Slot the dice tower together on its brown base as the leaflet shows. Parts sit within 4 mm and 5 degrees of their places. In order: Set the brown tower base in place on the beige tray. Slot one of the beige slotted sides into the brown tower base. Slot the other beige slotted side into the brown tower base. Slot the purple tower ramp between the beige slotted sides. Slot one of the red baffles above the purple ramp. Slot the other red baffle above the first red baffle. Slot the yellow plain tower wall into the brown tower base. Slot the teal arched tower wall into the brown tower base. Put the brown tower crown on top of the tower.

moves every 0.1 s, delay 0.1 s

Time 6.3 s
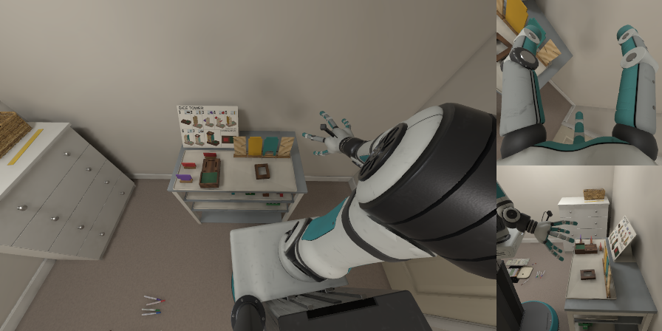C554 R583626383493550586600502507158t500410647i585472647m553573647r447573647l415472647e539529268

hold
R500497500
R500491500e500492500
R501484500e501483501
R501477499e499479499
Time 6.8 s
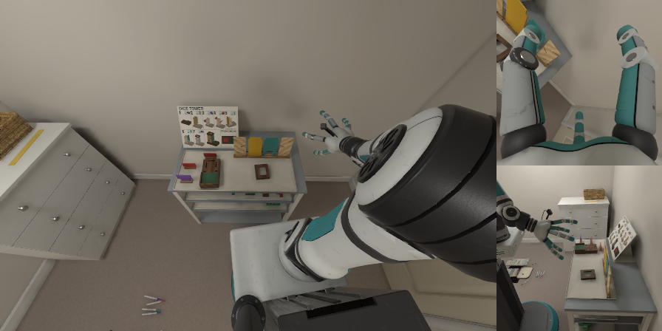C554 R583625383493550586600502507158t500410647i585472647m553573647r447573647l415472647e539530268

R501474499e497479497
R500476500e498479498
R500479500e500480500
R500480500e500480500
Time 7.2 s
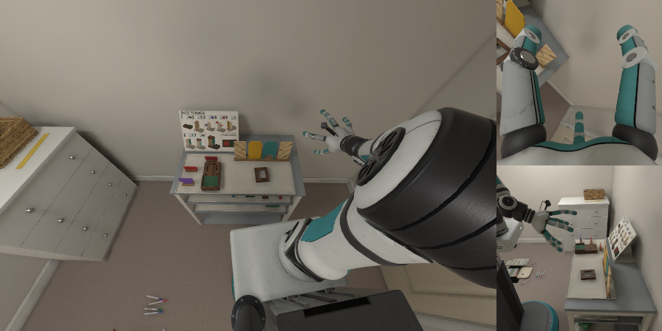C554 R583624383493550586600502507158t500410647i585472647m553573647r447573647l415472647e538530267

R501479500e500480500
R501480500e501480501
R501484499e502480503
R500490499e504482505
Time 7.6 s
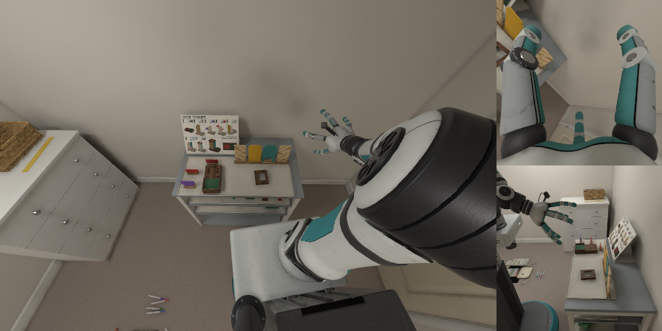C554 R583624383493550586600502507158t500410647i585472647m553573647r447573647l415472647e538530267

Re503491503
hold
hold
hold
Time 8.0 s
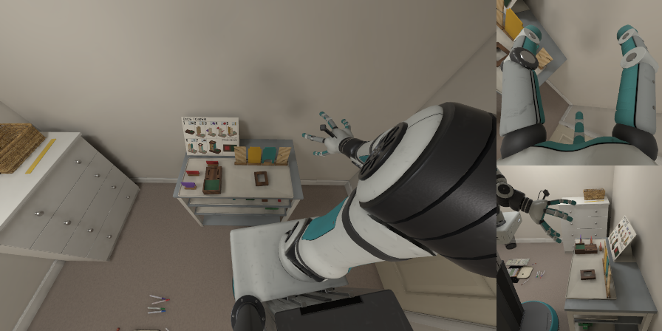C554 R583626383492550586600502507158t500410647i585472647m553573647r447573647l415472647e539529268

R501499500
B500502500
B501508498
B502516496
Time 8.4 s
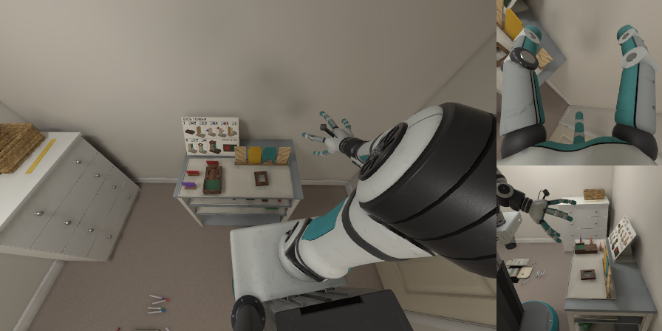C554 R583626383492550586600503507158t500410647i585472647m553573647r447573647l415472647e539529268

B504526494
B505535492
B506543490
B506549488
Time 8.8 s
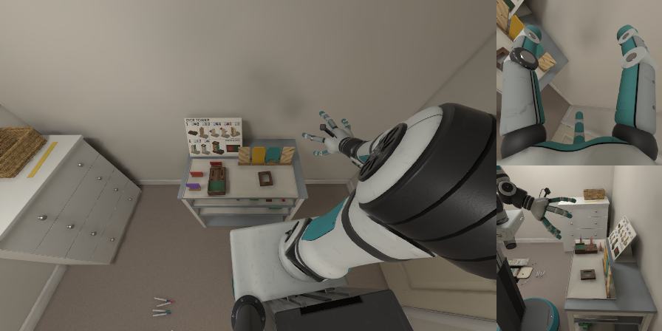C554 R583626383492550586600503507158t500410647i585472647m553573647r447573647l415472647e541529268

B507555486
B508560485
B509563485
B510565485
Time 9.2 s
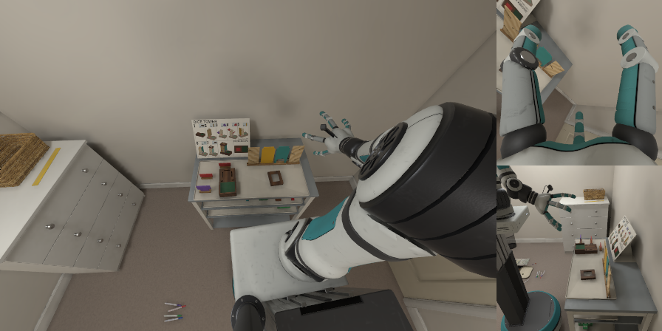C554 R583626383492550586600503507158t500410647i585472647m553573647r447573647l415472647e542529269

B510566484
B509565484
B508563485
B508560485
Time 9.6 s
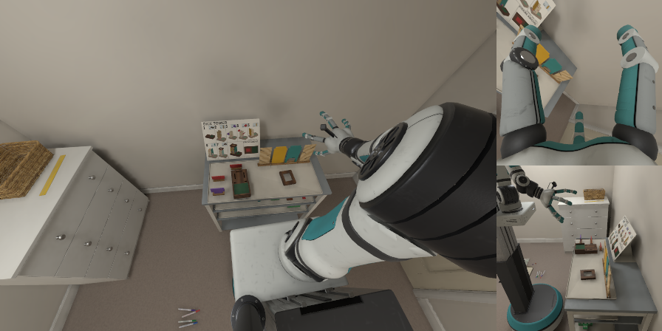C554 R583626383493550586600502507158t500410647i585472647m553573647r447573647l415472647e543529268

B508555486
B507549488
B506543490
B505536492
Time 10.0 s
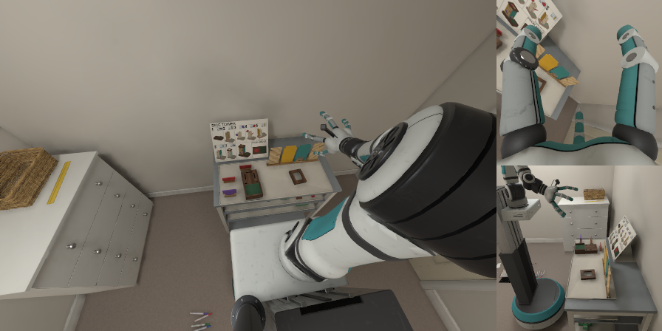C554 R584626383493550586600502507158t500410647i585472647m553573647r447573647l415472647e543529269

B503527494
B502518495
B501508497
hold
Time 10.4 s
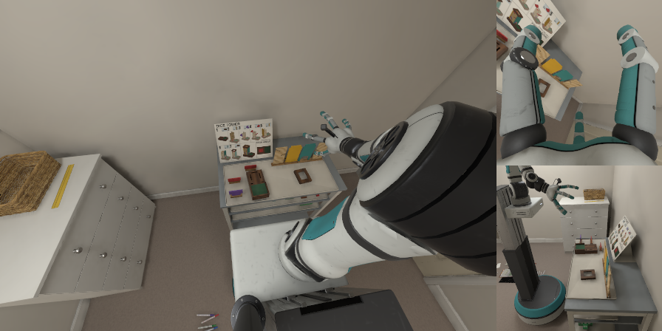C554 R584626383493550586600502507158t500410647i585472647m553573647r447573647l415472647e541529269

hold
hold
hold
hold
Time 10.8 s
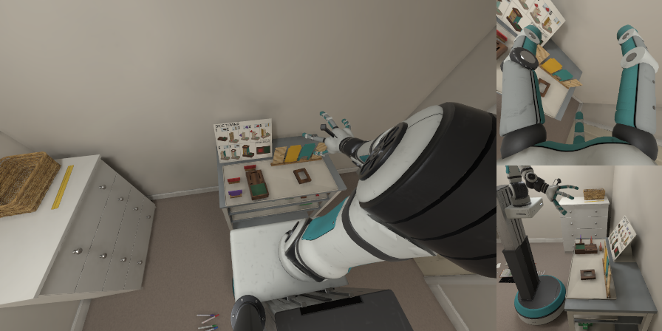C554 R583626383492550586600502507158t500410647i585472647m553573647r447573647l415472647e539529268

hold
hold
Ri504499498l496499498
Ri514496492l486496492
Ri515495491l485495491
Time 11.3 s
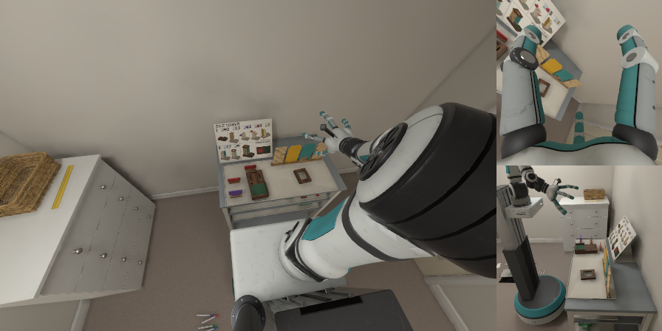C554 R583626383493550586600502507158t500410647i586472646m553573647r447573647l414472646e539529268

Ri515495491l485495491
Ri514495490l486495490
Ri512496490l488496490
hold
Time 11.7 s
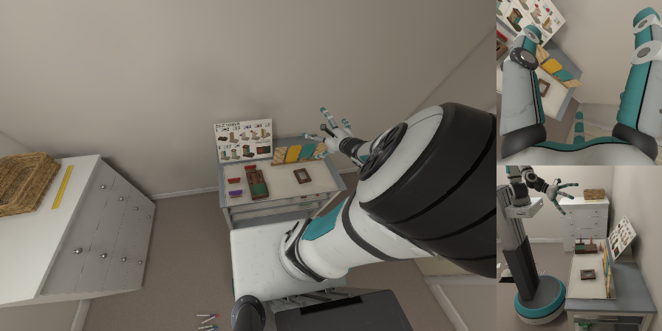C554 R583626383493550586600502507158t500410647i603466636m553573647r447573647l397466636e539529268

hold
hold
R497505500498499501500
R493511501495498503500
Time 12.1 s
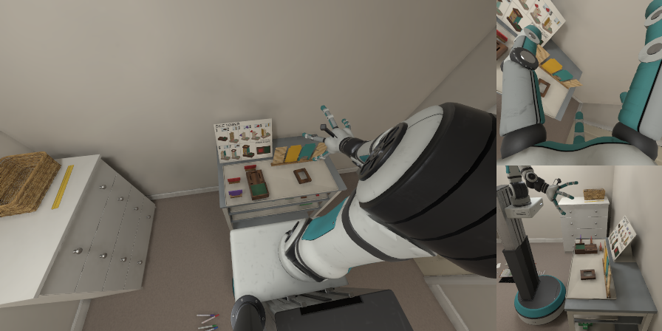C554 R583626383492550586600502507158t500410647i609464631m553573647r447573647l391464631e539529268

R486520503491496505500
R480530504487494507500
R474540506482493509500
R468547507479492509500
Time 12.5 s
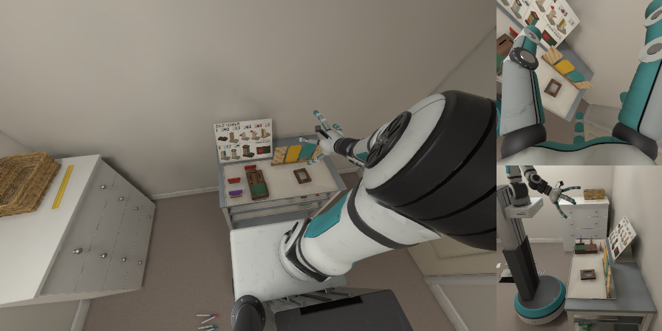C554 R577635384484560579599511512158t500410647i609464631m553573647r447573647l391464631e544529274

R465550507478492507500
R465551507478494504500
R465550506479495501500
R465550506479495499500
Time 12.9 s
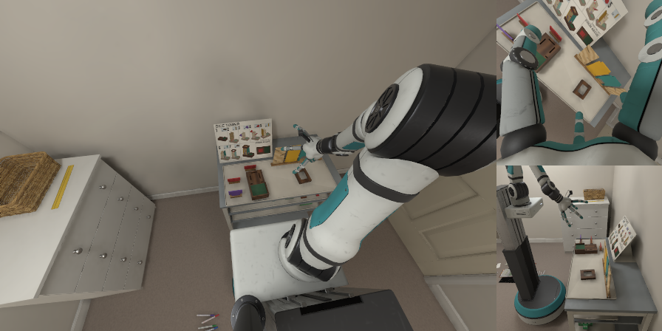C554 R561658386469579553595526516158t500410647i609464631m553573647r447573647l391464631e551532292

R464550506481496497500
R464551506483497495500
R464551505485497494500
R465551505486497492500
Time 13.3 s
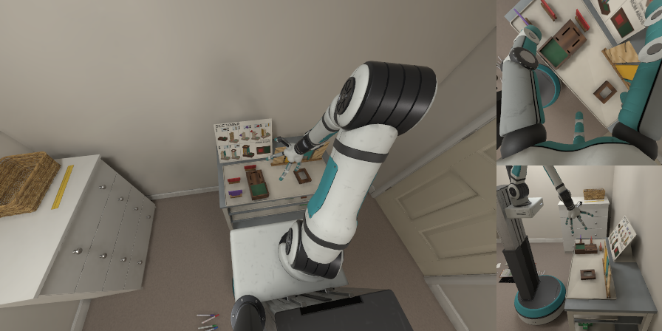C554 R546681388471592526595526515158t500410647i609464631m553573647r447573647l391464631e551540314

R466551504488497491500
R466551504491497490500
R467552504494497489500
R469553504495497490500
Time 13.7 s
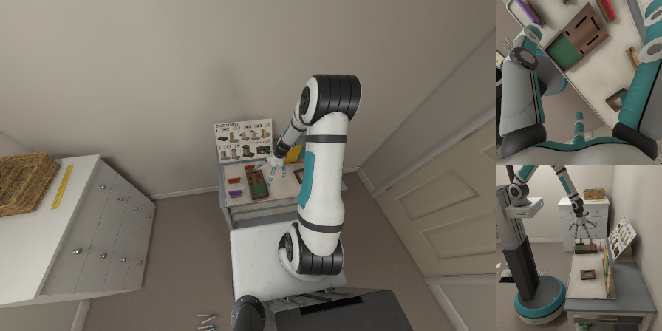C554 R531704390483598506598516516158t500410647i609464631m553573647r447573647l391464631e542555334

R474552503497497491500
R481548502499498493500
R488540500500498495500
R494531500500499497500
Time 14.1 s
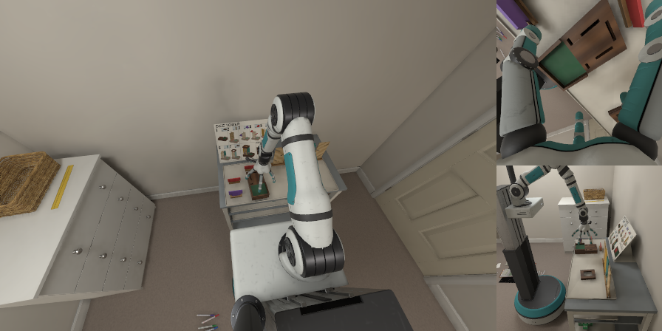C554 R520728391497600500598503519158t500410647i609464631m553573647r447573647l391464631e529573346

R498519500
R500510499
R501503499
hold
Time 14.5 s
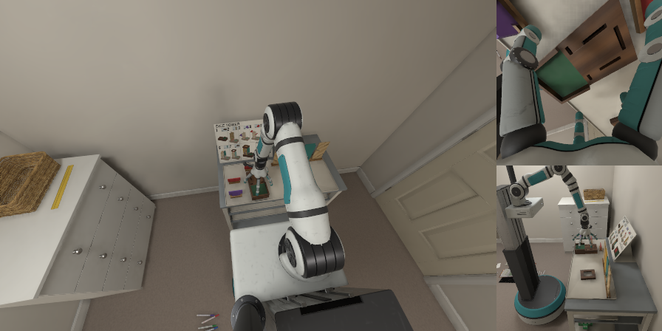C554 R518738391500600499598500520158t500410647i609464631m553573647r447573647l391464631e526582350

hold
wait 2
R502499499
hold
hold
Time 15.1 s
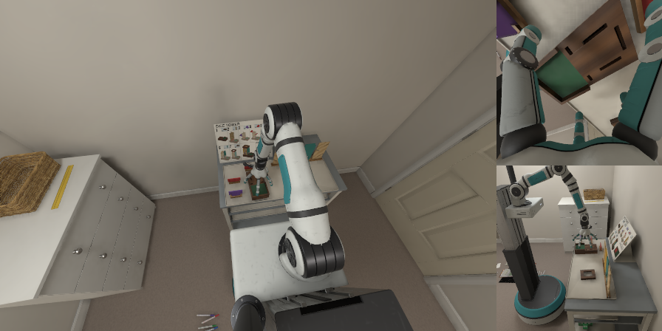C554 R518738391500600500598500520158t500410647i609464631m553573647r447573647l391464631e526582350

hold
R501502498
R502507498
R502515498
R502522498
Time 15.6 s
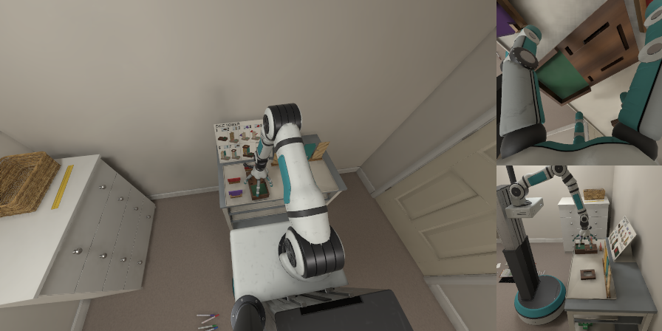C554 R518740391500600500598500520158t500410647i609464631m553573647r447573647l391464631e526583351

R501525498
R501523499
R501517500
R501510499
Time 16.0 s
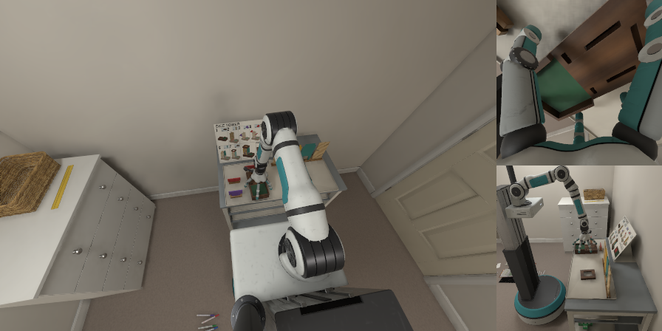C554 R518751391500600499598500520158t500410647i609464631m553573647r447573647l391464631e526592354

R501504499
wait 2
Rt500503500i502499499m499499499r501499499l498499499
Rt500512503i502499498m492489504r508489504l498499498
Rt500516505m489485505r511485505
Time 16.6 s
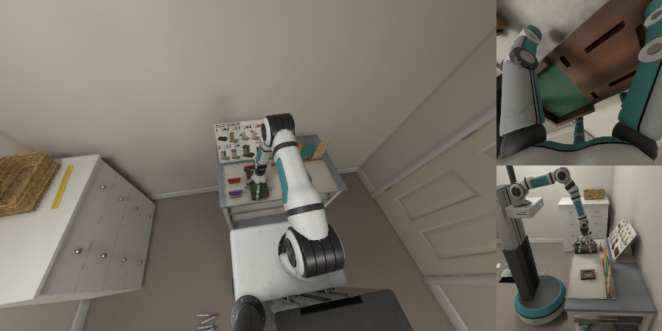C554 R518753391500600500598500520158t500411647i610464630m553572647r448572647l390464630e526595355

Rt500516504m489485505r511485505
Rt500512502m492489502r508489502
Rm495493500r505493500
Rt500506500m496494500r504494500
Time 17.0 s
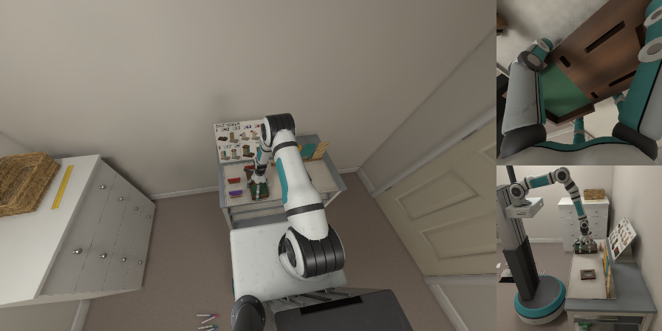C554 R518753391500600500598500520127t500428651i609464631m541557651r458557651l391464631e526595355

Rt500508500m495492500r505491500
Rt500512499m494489500r507488500
Rt500517500i503499498m493488501
Rt500522500i505499497m494488501
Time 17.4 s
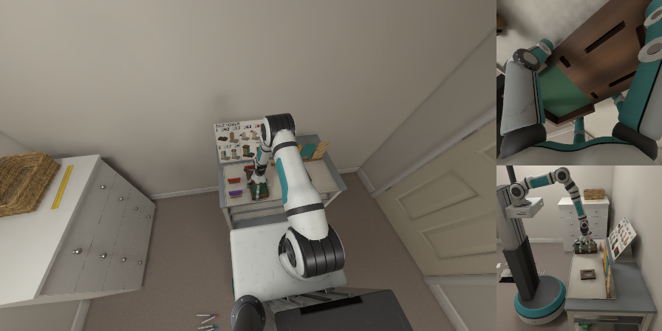C554 R518753391500600500598500520124t500428650i609464631m540556651r460556651l391464631e525595355

Rt500529500i505500497r505488501
R501498499
R501496499
R501493499500499500500
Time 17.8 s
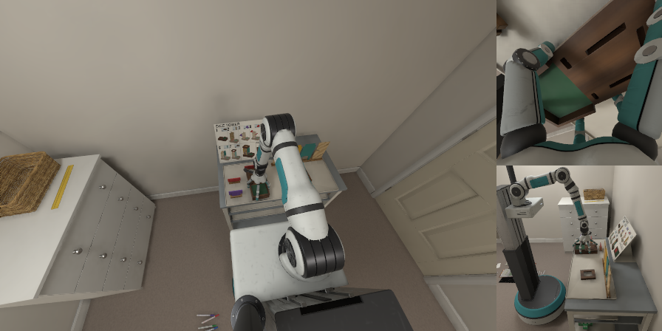C554 R518753391500600500598500520124t500432650i615463627m540558651r460559650l391464631e525595355

R502488500500496500500t500515498i499499500
R504483500500492501500t500516498
R508478501500485501500
R513478501500478500500i498500501m495486501r506486501
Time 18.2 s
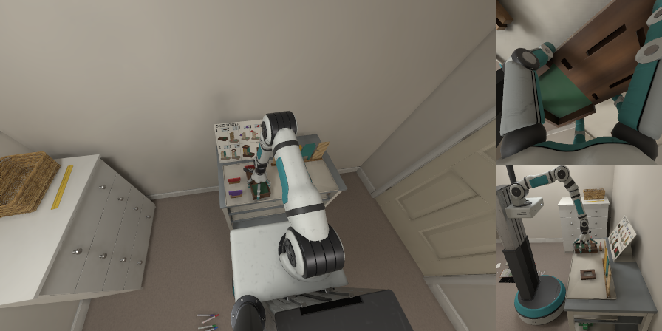C554 R519749391500600500596500527124t500432649i614463628m539559651r460559650l391464631e526591353

R519481503500471500500m495487501
R523486503500467500500t500517499
R527491503500465500500
R528494504500463500500
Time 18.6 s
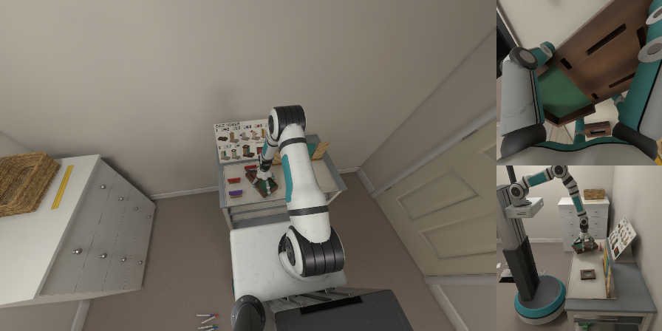C554 R526742392500600500577500563124t500431649i611463629m539558651r460558650l391464631e531585352

R528498504500463500500
R528502504501464500500
R526507503500465500500
R522511502500467500500
